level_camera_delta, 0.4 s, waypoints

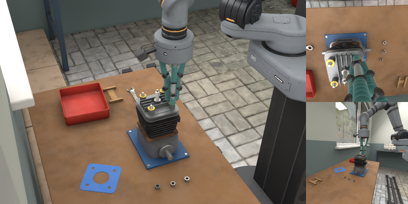R 53 655 879, 0 100 0, 89 0 -46, 12. Base. Camera 852, 0 61 80, 100 0 0

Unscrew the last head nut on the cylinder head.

R500500500500421500488 B500500500
